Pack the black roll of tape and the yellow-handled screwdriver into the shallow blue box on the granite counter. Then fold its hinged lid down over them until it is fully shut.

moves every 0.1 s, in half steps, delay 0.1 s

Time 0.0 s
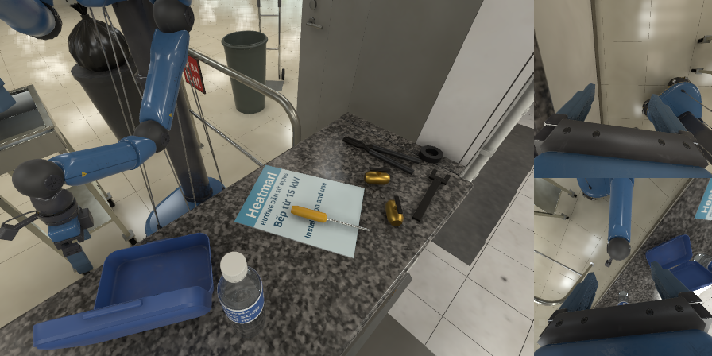C546 R393546334500600500600500493094e360513403 L385643328492599485450509586094e412614407

hold
L509480496491512498500
L524452489479532496500
R500498502 L541432482472546491500
L553424478467552486478
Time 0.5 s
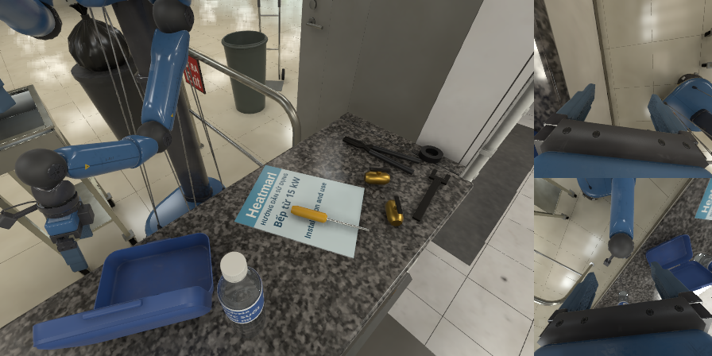C546 R393546334500600500600500493094e360513403 L388636326491597476464519591094e413615408

L563422476466556480500
L573426476469556475500
L583436475475554472500
L591444473478552469500
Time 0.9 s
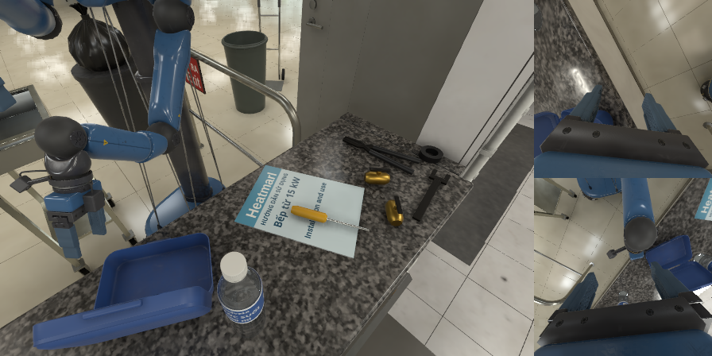C546 R393546335500600500600500493094e360513403 L403620321492590457508544590072e419616408

L597454476484548468500
L604464479488546470500
L606474480494542469500
L607480482499538470500
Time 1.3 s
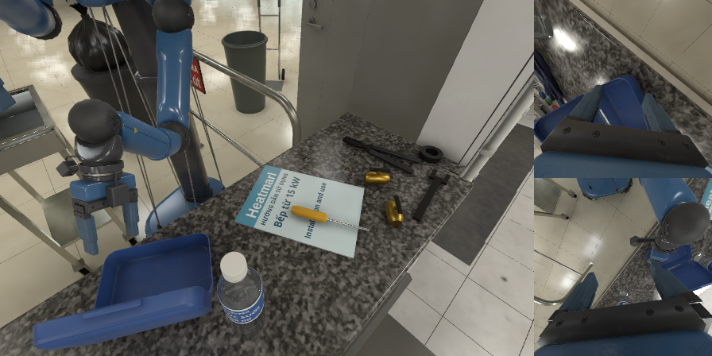C546 R393546334500600500600500493094e360513403 L425610315495586450549546574072e429614404

L607486486501536471500
L610490490501534471500
L611492494503532471500
L610494500505532473500
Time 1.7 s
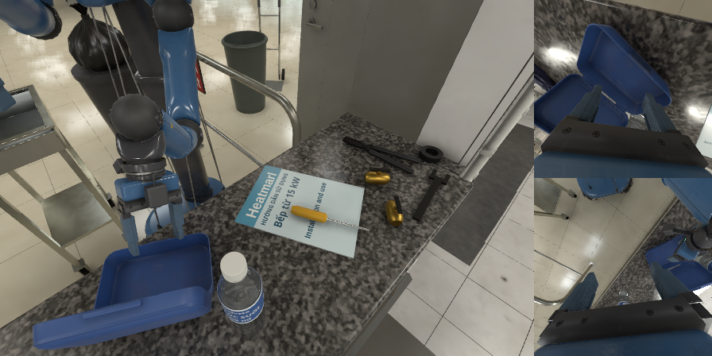C546 R393546334500600500600500493094e360513403 L449608312500587451576532557072e440610401

L611494504507532474500
L609496508507532474500
L610496514509532474500
L609496519509530474500
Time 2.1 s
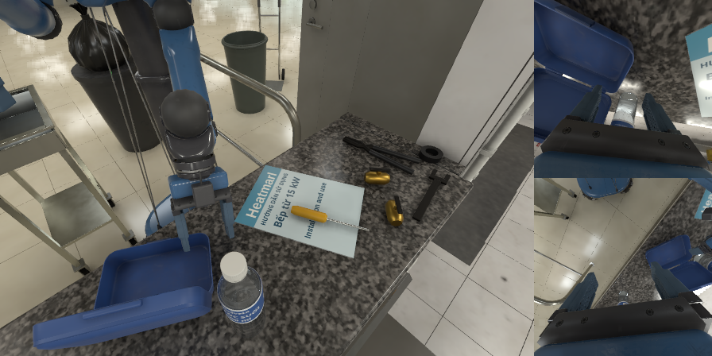C546 R393546334500600500600500493094e360513403 L474607313506589455592513537072e451605399

L608494523511530474500
L607496529512530475500
L608494533512530477500
L607494537514530477500
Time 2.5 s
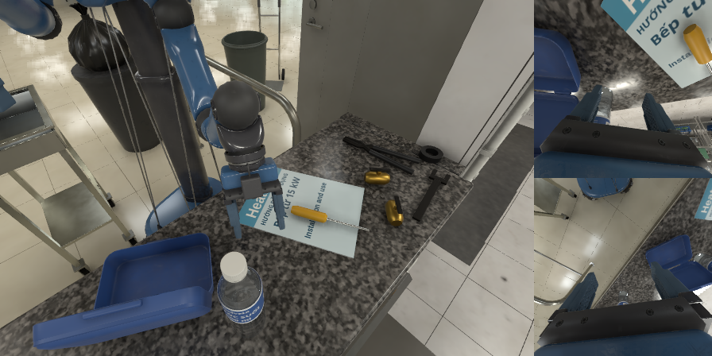C546 R393546334500600500600500493094e360513403 L498606319513591460599493515072e462601400

L605492540516528477500
L601494542516528477500
L600490547518528476500
L601490551518528476500
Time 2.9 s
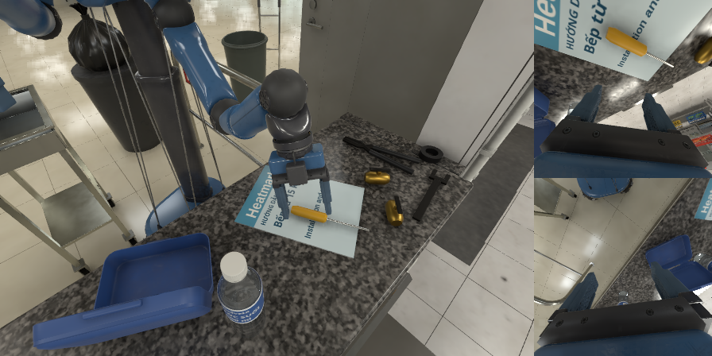C546 R393546334500600500600500493094e360513403 L521605328520592468596475491072e473596402

L599488553520528476500
L598488555522528476500
L598484557524528477500
L596486560526528477500
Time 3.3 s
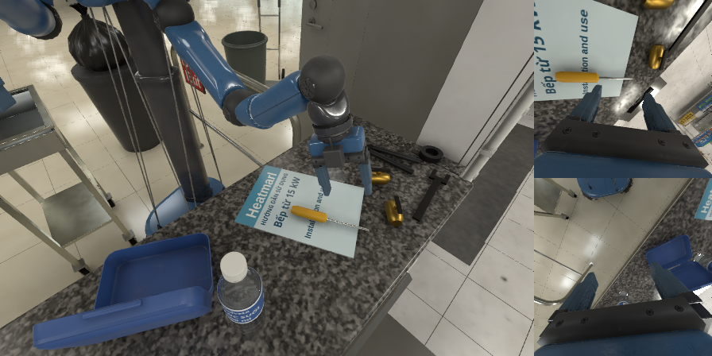C546 R393546334500600500600500493094e360513403 L543602339531592477586463466072e482591405

L595484562526526477500
L593484564528526477500
L593480564530526476500
L592480567532526476500
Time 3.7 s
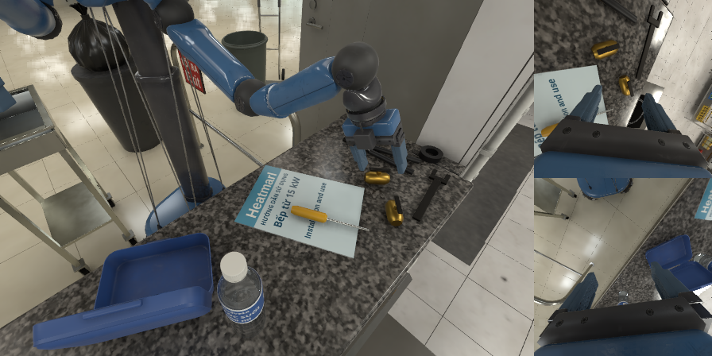C546 R393546334500600500600500493094e360513403 L565599353543590489570459441072e490586409

L592480569534524475500
L590480569536522477500
L588480569536522477500
L590478571539522479500
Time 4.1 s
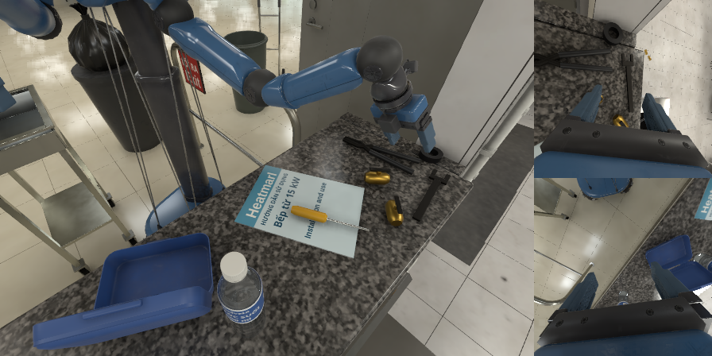C546 R393546335500600500600500493094e360513403 L585595368557582503550468420072e496582413

L589478573541520478500
L588474571541520478500
L579476567539518481500
L568480559536514483500
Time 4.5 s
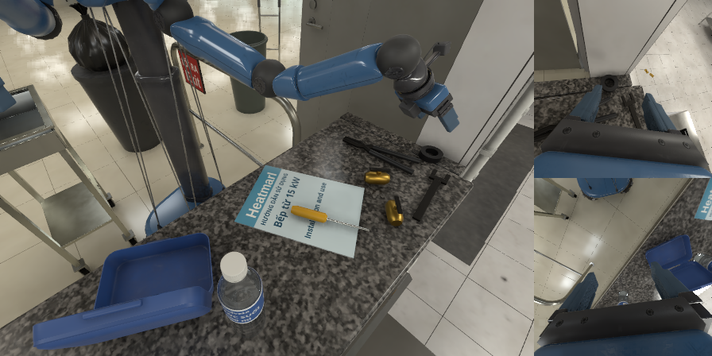C546 R393546334500600500600500493094e360513403 L605590384570569516533488406072e502578418

L545486536524508489500
L519492515
L502498500502502498500
L498498498
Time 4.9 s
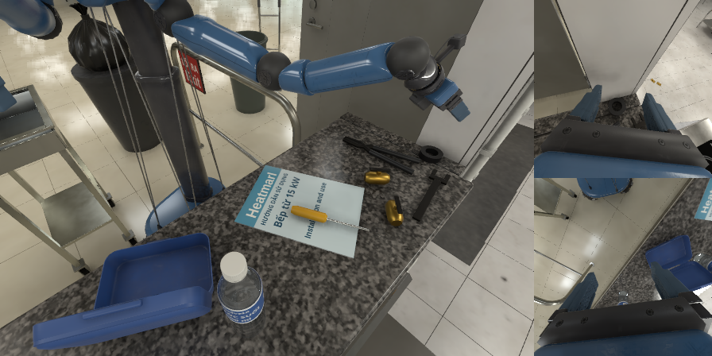C546 R393546335500600500600500493094e360513403 L613588391575562522528500404072e505574420

hold
hold
R500504502e500504500 L500506500
R500516500e500516500 L500516500e500516500
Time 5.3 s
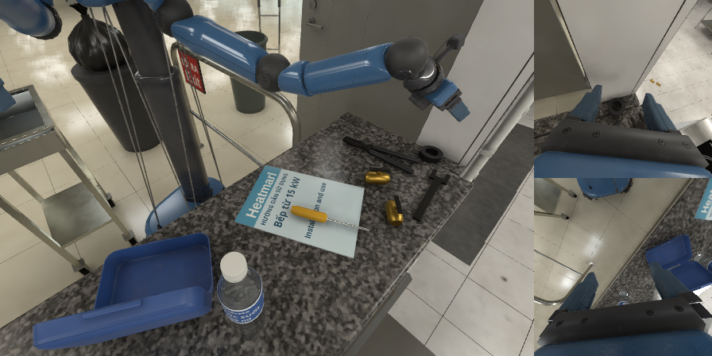C546 R393546334500600500600500493094e360513403 L613588390576561522527500404072e505575421

R500532500e498524502 L500532500e500530500
R498546500e495522507 L500544500e500542500
R498550500e496524509 L498552500e498548500
R500544500e499532504 L498544500e500544500
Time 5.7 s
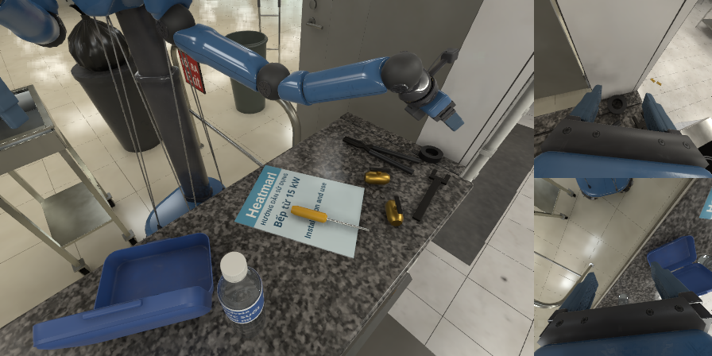C546 R393554334500600500600500493094e360517404 L613596390576561522527500404072e505581421

R500536502e500536500 L500536500e500536500
R500536502e500538500 L500536502e500536500
R498538502e500540500 L498538502e500538500
R498540500e500542500 L498540500e500540500
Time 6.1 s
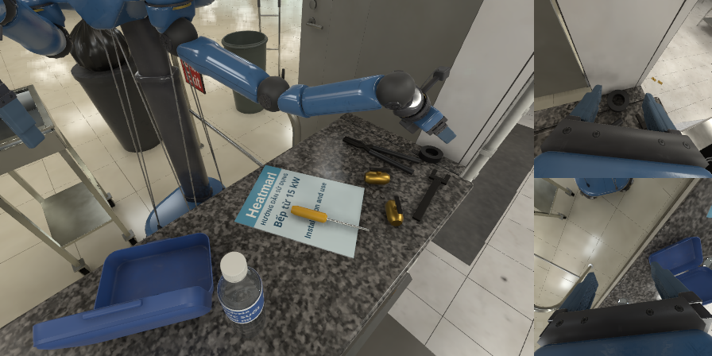C546 R393563335500600500600500493094e360524404 L613605390576561522527500404072e505590421

R500538500e500542500 L500536500e500538500
R500526500e503554493 L500526500e502532500
R500512502e504546491 L500510500e502518500
hold
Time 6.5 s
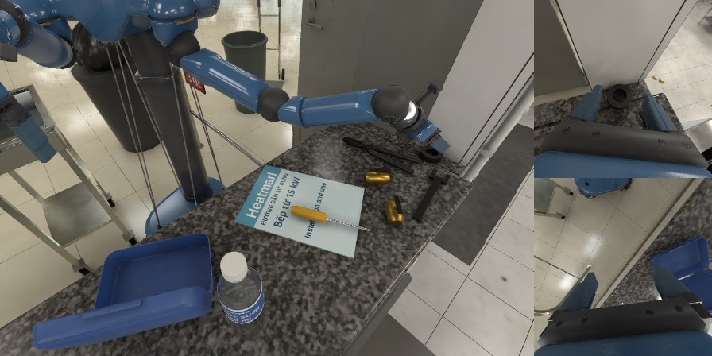C546 R393570334500600500600500493094e360535403 L613612390576561522527500404072e505599421

hold
L498500502
hold
L502504502
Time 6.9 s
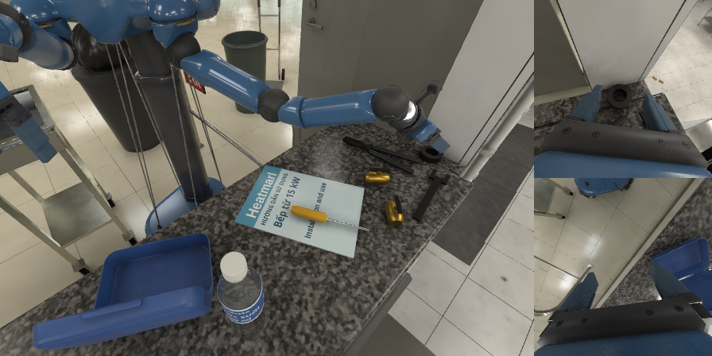C546 R393570335500600500600500493094e360537403 L613612390576561522527500404072e505599421

L509524504500498500500
L518544507500496500500
L520550509
L520544509498498500500
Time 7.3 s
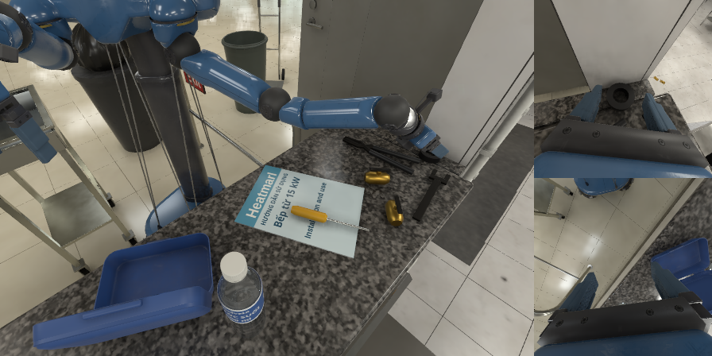C546 R393570335500600500600500493094e360537403 L615619391575561523529500404072e505599421

L516536507
L511526504
L507516503
hold
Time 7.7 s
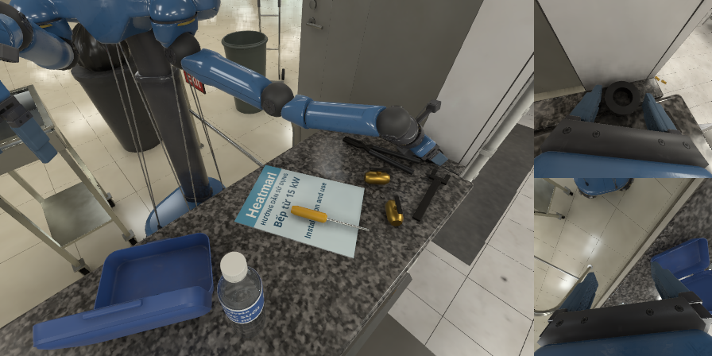C546 R393570335500600500600500493094e360537403 L618626392575562523529500404072e507595422

hold
L500498498500500500460
L500500500500500500460
L500498500500500500460
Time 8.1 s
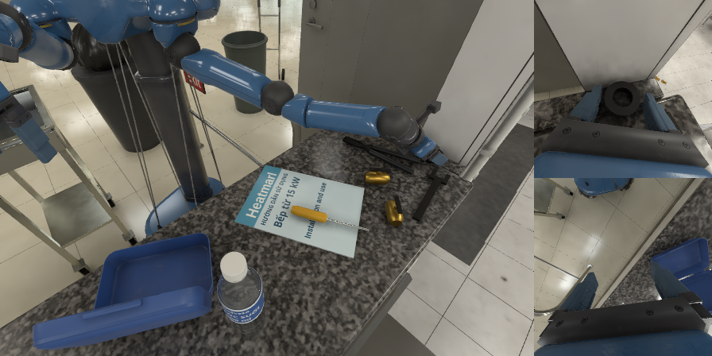C546 R393570335500600500600500493094e360537403 L619626392575562523529500404072e507594422

hold
L498498500500500500460
L498500500500500500490
L498498500500500500490
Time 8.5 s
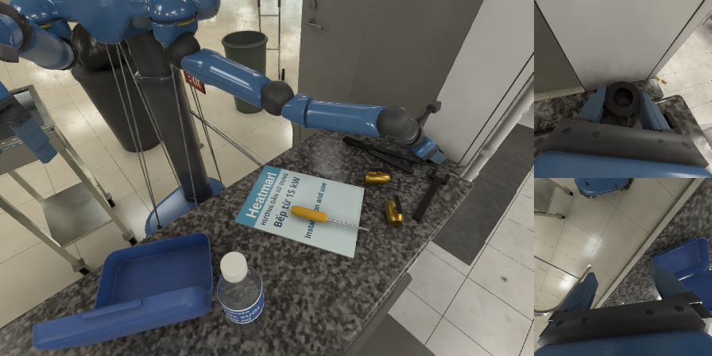C546 R393570335500600500600500493094e360537403 L619626393575562523529500404059e507594422

L496488499500500500490
L489478498
L485472497
L487470496
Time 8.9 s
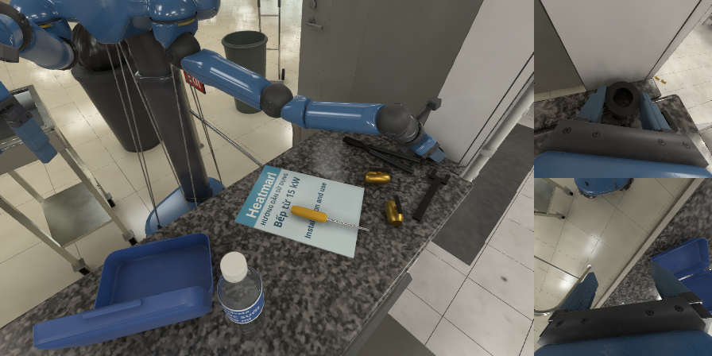C546 R393570335500600500600500493094e360537403 L617623392575562523529500404059e507596422

L491480498
hold
hold
L500500502
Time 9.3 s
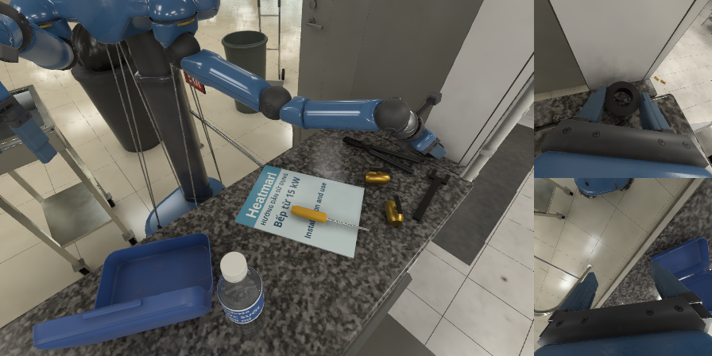C546 R393570335500600500600500493094e360537403 L616620391575562523529500404059e506598421

hold
R498498500
R498492500e500494500 L500492500e500494500
R498482500e500482500 L500480500e500482500
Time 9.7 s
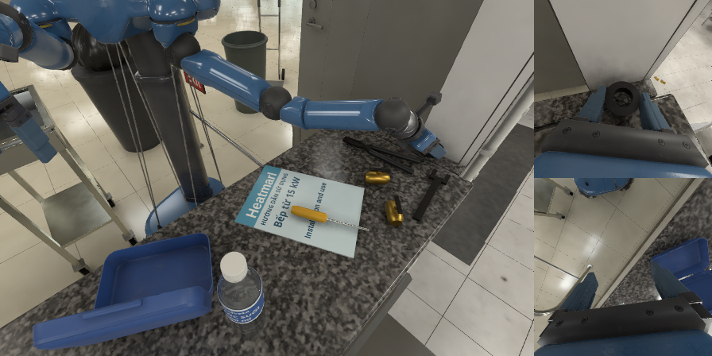C546 R393570335500600500600500493094e360537403 L616620392575562523529500404059e506598421

R500468500e500468500 L500466502e500468500
R500456500e501468496 L498456502e500460500
R500448502e502460498 L498448502e500454500
R498444502e498452502 L498444500e500452500
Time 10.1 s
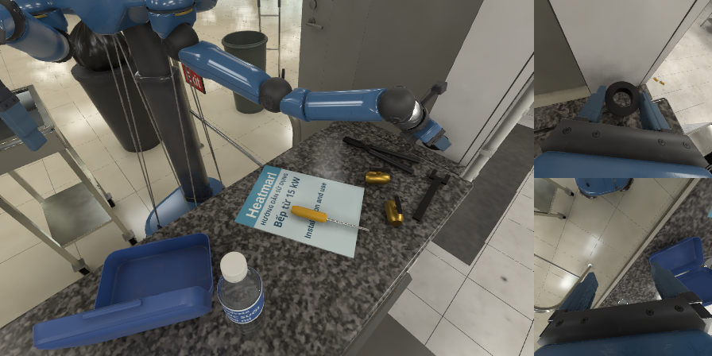C546 R393562334500600500600500493094e360531403 L616612392575562523529500404059e506591421

R498450500e498452502 L500450500e500454500
R500454498e500456500 L500456500e500456500
R500454498e500456500 L500456500e500456500
R500454500e500456500 L500454500e500456500
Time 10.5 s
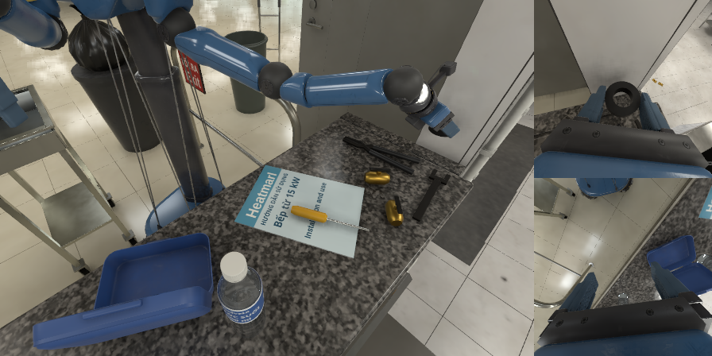C546 R393551335500600499600500493094e360521403 L616601392575562523529500404059e506581421

R500456500e500456500 L500454500e500456500
R500456500e500456500 L498456502e500456500
R500456500e500456500 L498456502e500458500
R500458500e500458500 L500458500e500458500
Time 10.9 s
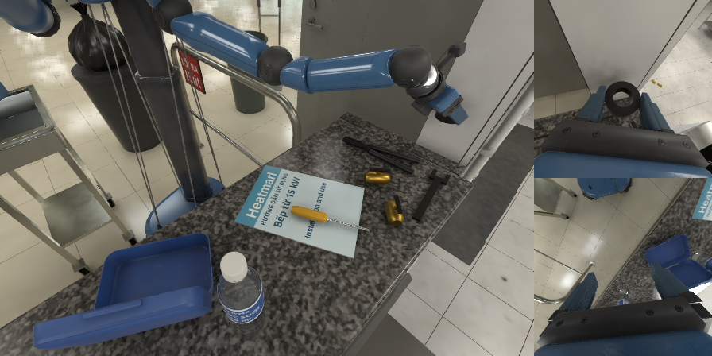C546 R393541335500600500600500493094e360511403 L616591392575562523529500404059e506571421

R500466500e500452502 L500466500e500460500
R500480500e498466502 L500480500e500476500
R500492500e500488502
L500498500
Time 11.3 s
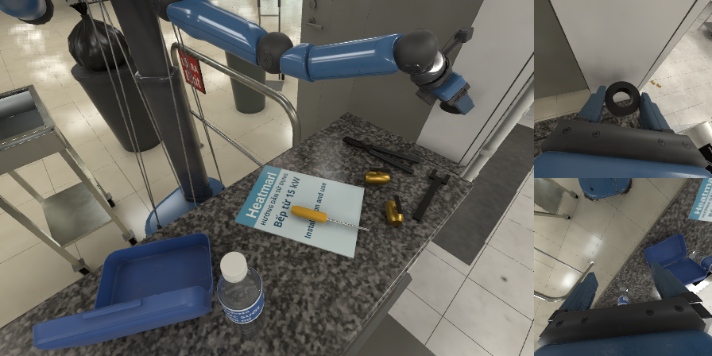C546 R393535335500600500600500493094e360502403 L616585392575562523530500404059e506563421

hold
hold
hold
L471504487495508505500
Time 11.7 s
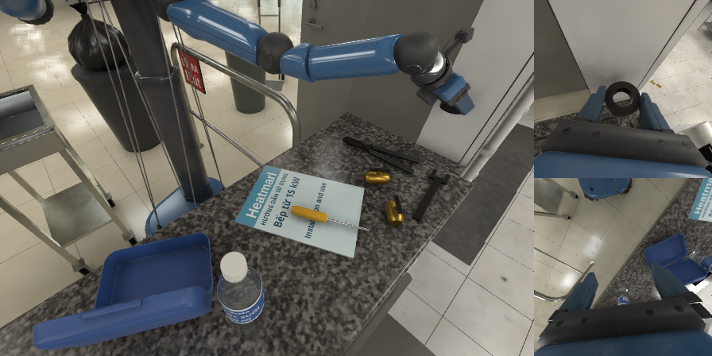C546 R393536334500600500600500493094e360502403 L616585391575562523529500404059e506563421

L440512474488516510500
L420518464484522513500
L407518456481526516500
L397520450481526516500
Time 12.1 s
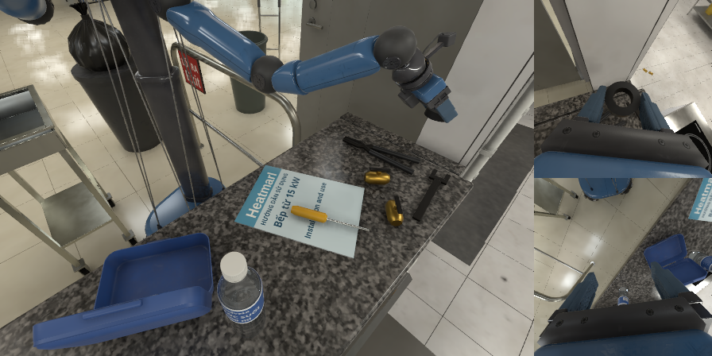C546 R393535335500600500600500493094e360502403 L602588385572569507517492402059e501577423

L395520450480526514500
L397520450480528512500
L397520450482528511500
L397520450486526511500
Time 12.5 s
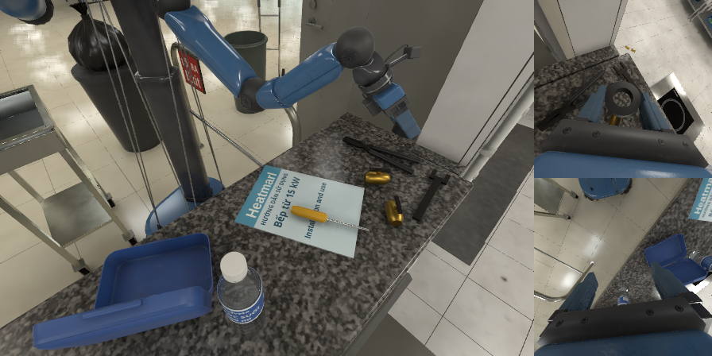C546 R393535334500600500600500493094e360502403 L580592374564575482498478402059e491593425

L397518448486526511500
L397518446487526508500
L397518446489524506500
L397518448491524506500
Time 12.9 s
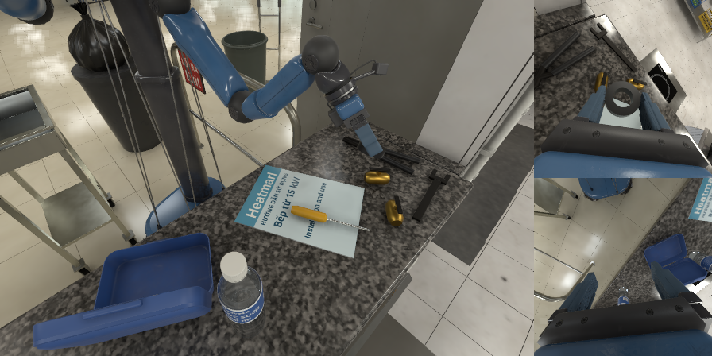C546 R393535334500600500600500493094e360502403 L557597363554576463481468407059e482603426

L399516447493524505500
L399516447493522505500
L401516447494522503500
L401516447496522503500
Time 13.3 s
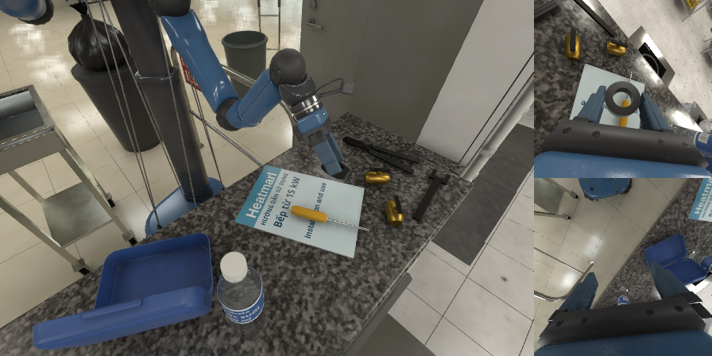C546 R393535334500600500600500493094e360502403 L535600352544575451467462413059e472609425

L401516447496522503500
L401516447496522501500
L401514449498522498500
L401514449499522496500
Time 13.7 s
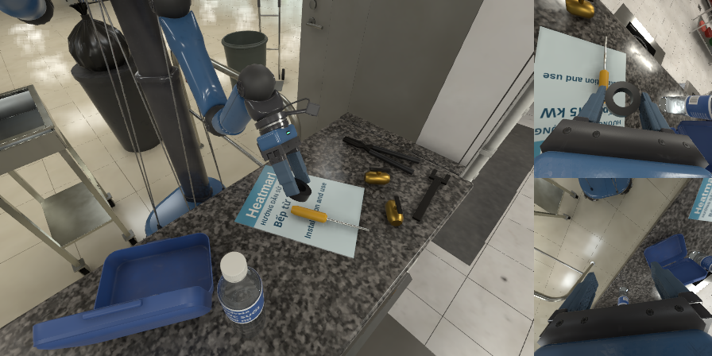C546 R393535334500600500600500493094e360502403 L513604340535574442453460421059e462613424

L403514447499522494500
L403512447499522492500
L403512447498524490500
L405512448498526488500
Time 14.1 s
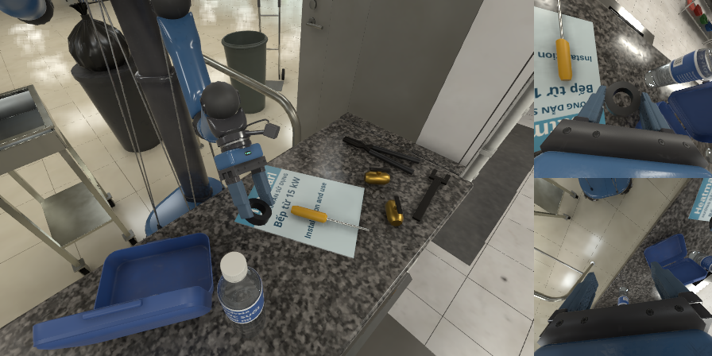C546 R393535334500600500600500493094e360502403 L491607328529572437439463430059e452616423

L405510448499526484500
L410508452500526480500
L416506454500528476500
L428504460499528474500
